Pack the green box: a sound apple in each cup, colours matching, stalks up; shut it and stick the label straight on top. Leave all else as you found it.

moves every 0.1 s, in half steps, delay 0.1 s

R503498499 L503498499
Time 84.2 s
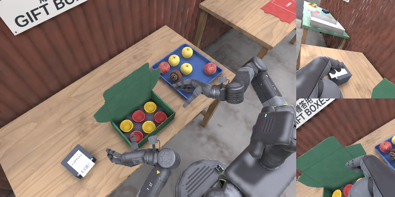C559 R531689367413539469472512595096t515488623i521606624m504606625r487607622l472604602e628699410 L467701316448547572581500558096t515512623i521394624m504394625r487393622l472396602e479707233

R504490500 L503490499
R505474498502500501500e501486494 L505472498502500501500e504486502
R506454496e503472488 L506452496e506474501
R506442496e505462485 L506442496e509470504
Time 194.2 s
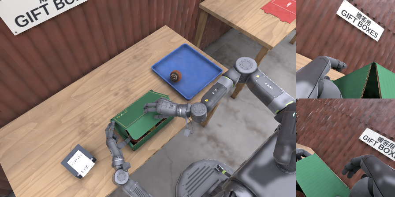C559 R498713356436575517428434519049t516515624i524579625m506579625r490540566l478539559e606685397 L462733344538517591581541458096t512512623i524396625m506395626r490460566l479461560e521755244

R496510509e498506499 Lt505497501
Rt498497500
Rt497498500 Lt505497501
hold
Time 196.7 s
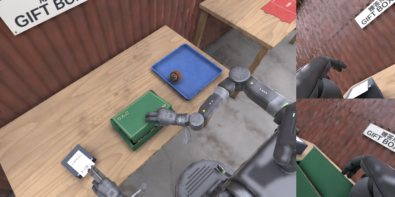C559 R499732354435574517428433519050t515514624i524579625m506579625r490540566l478539559e606699395 L439734289435553554544584469096t515510624i524396625m506395626r490460566l479461560e541752212

Rt497502500
hold
L501498503500500500500
Rt497499500i500503500m500503500 Lt500495501i500504501m500502500
R506502501500502496500t497496500i500504500m500504500 L498502504t500490501i500510501m500508500
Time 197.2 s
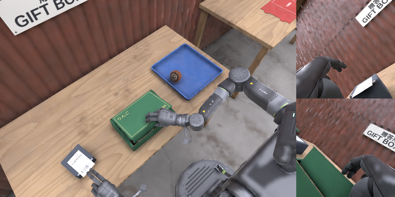C559 R499733354435574516428433518050t515514624i524579625m506579625r490540566l478539559e607700395 L438735287432553551542585468096t515510624i524396625m506395626r490460566l479461560e542752213

R513504497498502490500e496482500 L496508507t500487501i500513501m500511500
R518506491497500483500t497496500e493472501 L494512508t500489500i500511500m500511500
R520510487495498478500t499498500e491468500 L494514508t500491500i500509500m500511500
R519520485493498474500t502499500e487472498 L492514507t500491500i500509500m500512500
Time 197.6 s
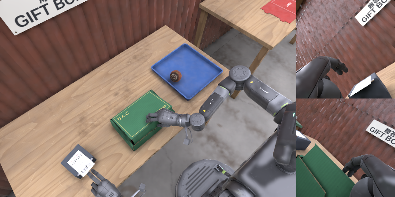C559 R502734353441579516423439520059t512510625i524585625m506583625r490540566l478539559e606697395 L437737288432553551542585468073t515496625i524410626m506407625r490460566l479461560e541752213

R515524487493500474500t503500500 L492514507t500489500i500510500m500512500
R512530490495500478500i499497500 L491514509t500490500i500509500m500512500
R508530493495500482500i499497500 L491514509t500492500i500509500m500505500
R506528496496500489500i499497500m501498500 L492514507t500498500m500505500
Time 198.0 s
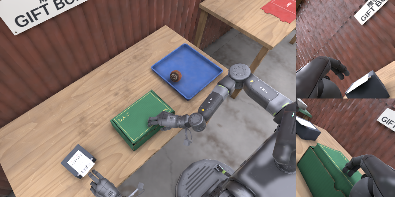C559 R505740351455588512414453522060t514510625i524585625m506585625r490540566l478539559e604693395 L435741290432553551542585468049t515485625i524421626m506421626r490460566l479461560e540752214

R504522497498500495500i500497500 L494514508t500497500m500503500
R503516499499500497500 L495512506t500498499i500503499m500504499l500500499
R503512499m500497500 L496506505t500490498i499505499m500506499r500499498l500500498
Ri501500500 Lt500499500i500499500m501501500r500499500l500499500
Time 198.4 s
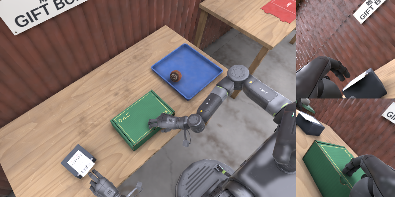C559 R505744350458590511413457523058t515510625i523582625m507585625r490540566l478539559e603694394 L433744291432553551542585468040t515481624i524427626m506426625r490460566l479461559e538752214

Ri500501500 Li500498500r500500501l500500501
Rm500496500 Ll500500501
Ri500501500 Lt500502500
L502498501
R502490501502496496500t500505500i500494500m500493500 L494498508t500494500i500505500m500505500
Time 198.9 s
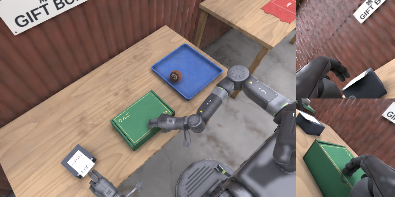C559 R505745350458590511413457523059t515510625i524583625m506585625r490540566l478539559e603695394 L433744291432553551542585468040t515480625i524426625m507426625r490460566l478461560e538752214

R502472501505488494500t500511500i500488500m500488500e498456504 L476498522t500494500
R499456511512480490500t500511500i500488500m500488500 L459496533m500505500
R497450525516474490500t500510500i500495500m500495500 L451496536t500495500i500505500m500505500
R496454545517470488500t500503500i500496500m500495500 L460498532t500495500i500505500m500505500
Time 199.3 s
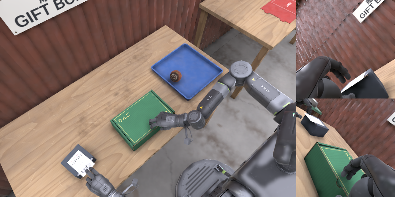C559 R505739351461591512409460512038t515520625i524572625m506573626r490540566l478539559e603688395 L427744296432553551542585468029t515475625i524431625m507431625r490460566l478461560e533752218

R497464561518468486500t500503500i500498500 L474496521i500505500m500505500
R496472572518468486500t500502499m500497499 L488496510t500495500i500505500m500505500
R495476573519470489500t501508498i500495499m500495498r500500498l501500499e515408492 L498496504t500496500i500505500m500505500
R494478571517470488500t500501500i500499500m500499500r500501500l501500500e501400476 Lt500495500i500505500m500505500e498502504
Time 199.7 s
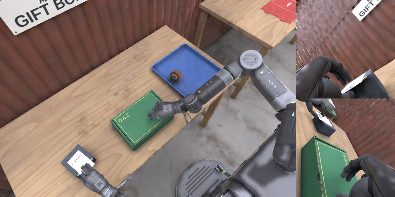C559 R504733363467593516406469487031t515524624i524569625m506570625r490540566l478539559e608672397 L422744299432553551542585468017t515469625i524437625m507438625r490460566l478461560e527751222

R495480569518470486500i500501500r500500501e485394457 Lt500495500i500505500m500506500
R496482558514474489500r500500501e469392436 Lt500495500i500505500m500506500
R497486538510482494500 L502498501t500495500i500505500m500506500
R499486529506488496500 Lt499495500i500505500m500506500
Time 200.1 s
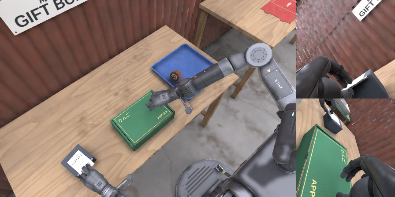C559 R503730376471593520408478466029t515525624i524569625m506569625r490540566l479539559e606652389 L422744299432553551542585468005t516464625i524443626m507444626r490460566l478461560e527752223

R499486524505492498500e470452443 Lt499495500i500506500
R499486524505492498500e490484479 Lt500497499i500502500m499502499
R502494523504494497500e497504501 Lt500493497i499503498m499504497r500500499l501500499
R502496523504492495500e496502498 Lt501488495i498505497m499507496r500500497l501500497
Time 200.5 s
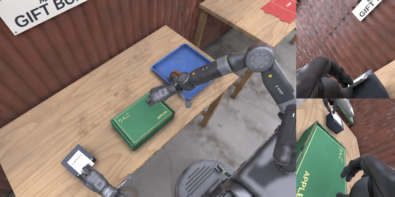C559 R502728381471593522410481460030t515524624i524570625m506569625r490540566l479539559e600641378 L422744299432553551542585469000t515462625i524446626m507446626r490460566l478461560e527752223

R500494522506490496500e498502499 Lt502485495i498506497m499508496
R498488537510484494500e496510505 L503498499t502487495r500500497
R497486552513478491500e496518509 Lm499509496r500500497l501500497
R499486553513480491500e494518508 Lr500500497
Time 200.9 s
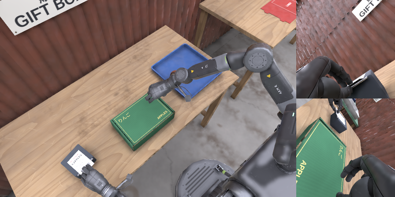C559 R502726387472593524414487451030t515524624i524570625m506569625r490540566l479539559e600642378 L422744300432552551542585469000t515459624i523447625m506446626r490460563l479461557e527752223

R501488538510486494500e495514506 Lr500500497
R502492519504492495500 Lr500500497l500500498
Ll500500498
hold
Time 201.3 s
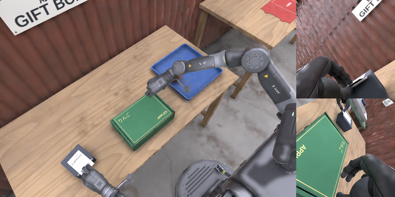C559 R501725394474593527418494443030t515524624i524570625m506569625r490540566l479539559e599645380 L422744300432552551542585468000t515459624i523447625m506447626r490460560l479461554e527752223

Lt501489496r500499498l500499498
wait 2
L506490496r499499499l500499499
L511476492
L520454487
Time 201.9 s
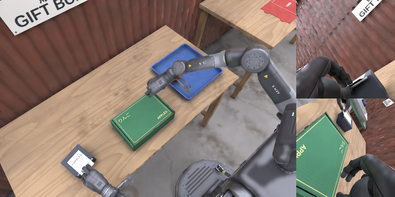C559 R501725394474593527418494443030t515524624i524570625m506569625r490540566l479539559e599645380 L422744300432553551542585468000t515459624i523447625m506447626r490459557l479460551e527752223

L526432484i499506498r500498499l500499500
L531416486
L538410492
L547426512500502500500
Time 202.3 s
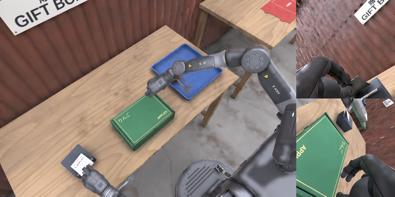C559 R501725394474593527418494443030t515524624i524570625m506569625r490540566l479539559e599645380 L426732297432553551542585468000t515459624i523447625m506449625r490457556l478458551e529753223

L558448537500504500500
L569472563500506500500
L575484579500506500500
L578492587500508500500
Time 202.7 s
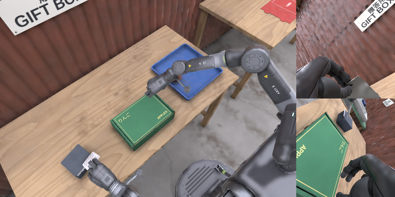C559 R501725394474593527418494443030t515524624i524570625m506569625r490540566l479539559e599645380 L437721303433553552542585467000t515459624i523447625m506449625r490457556l478458551e532757231

L579494588502508501500
L578494587502508501500e538520563
L578494587500508500500e525512544
L578494587500508500500e514504527
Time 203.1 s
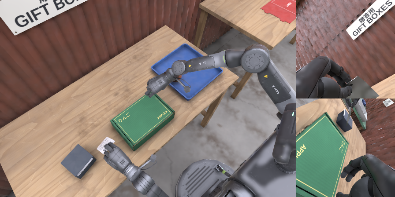C559 R501725394474593527418494443030t515524624i524570625m506569625r490540566l479539559e599645380 L452720321435553555540585466000t515459624i523447625m506449625r490457556l478458551e540763246

L578496585500508500500e506502521
L580496586500508500500e502502523
L579494588499508502500e498500528
L578494587499508502500e492498530
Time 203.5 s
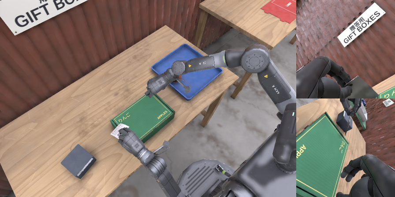C559 R501725394474593527418494443030t515524624i524570625m506569625r490540566l479539559e599645380 L468720338439553559538585464000t515459624i523447625m506449625r490457556l478458551e542764252

L577496584500508500500e488496530
L576500582500508500500e483496530
L568502576500508500500e480494528
L552506557500506500500e478494518
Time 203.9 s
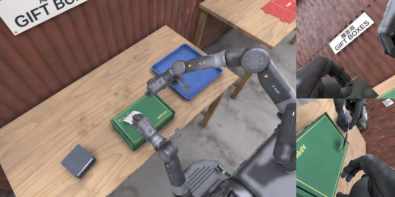C559 R501725394474593527418494443030t515524624i524570625m506569625r490540566l479539559e599645380 L482720355441553561536585462000t515459624i523447625m506449625r490457556l478458551e541763258

L535504537500504500500e479494510
L516502517t500490497i499507497e486496502
L506498505500502500500
hold
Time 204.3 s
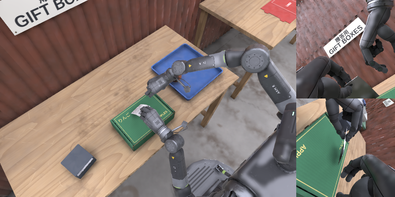C559 R501725394474593527418494443030t515524624i524570625m506569625r490540566l479539559e599645380 L490721364443553563535585460000t515459624i523447625m506449625r490457556l478458551e537762261

hold
hold
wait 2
L502498496
hold
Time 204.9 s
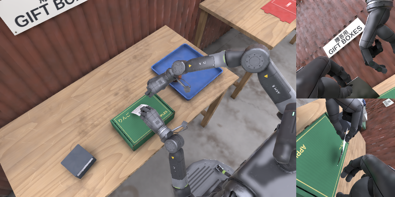C559 R501725394474593527418494443030t515524624i524570625m506569625r490540566l479539559e599645380 L490721364443553563535585460000t515459624i524448625m506449625r490457556l478458551e537762261

hold
hold
R481502480e486510493 L504510497500504500500
R458504459e469520485 L504524495500506500500
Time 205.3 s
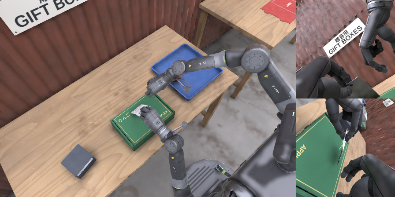C559 R501725394474593527418494443030t515524624i524570625m506569625r490540566l479539559e599645380 L490721364443553563535585460000t515459624i524448625m506449625r490457556l478458551e537762261

R439508443e456530476 L509536487500506500500
R432510440e451538474 L514540480
R439520443e452542474 L519544480e527508460
R451526454e461544481 L517540484e519504462
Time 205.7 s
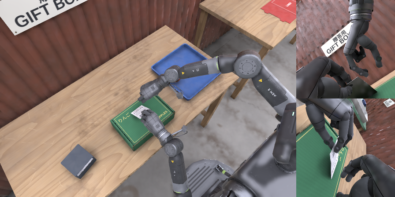C559 R491727385474593527418494443030t515524624i524570625m506569625r490540566l479539559e591650376 L492727362446553565533585459000t515459624i524448625m506449625r490457556l478458551e539763254

R465534467e469546487 L512536490e513504473
R472538475e475546492 L509528495e515502483
R484540483e481540497 L505516498
R493536492e491536505 L503506499e502500496
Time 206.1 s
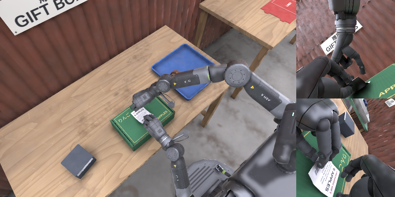C559 R482733377474593527418494443030t515524624i524570625m506569625r490540566l479539559e584659372 L494735360446553565533585459000t515459624i524448625m506449625r490457556l478458551e543764249

R499526497e496528507 Le504500500
R500512500e501518507
R503504499
hold
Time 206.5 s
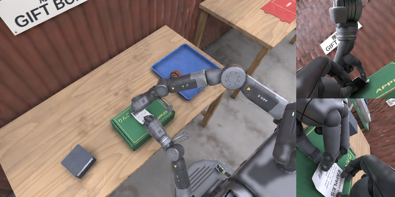C559 R480739376474593527418494443030t515524624i524569625m506569625r490540566l479539559e583665373 L494736360446553565533585459000t515459624i524448625m506448625r490457556l478458551e544764248

hold
Rt501500500 Lt500492497i499504498m500505497
Lt500497499i500501499m500502499
Lt500501500i500499500m500499500
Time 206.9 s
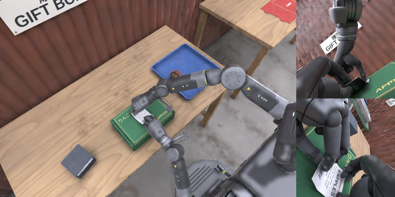C559 R480739376474593527418493443030t514524624i524569625m506569625r490540566l479539559e583665373 L494736360446553565533585459000t515459624i524448625m506448625r490457556l478458551e544764248

Lt500502500i500499500
Lt500502500i500498500m500498500
Lt500503500i500497500m500497500
Ri500500501 Lt500506500i500494500m500492500r500501501l500501501
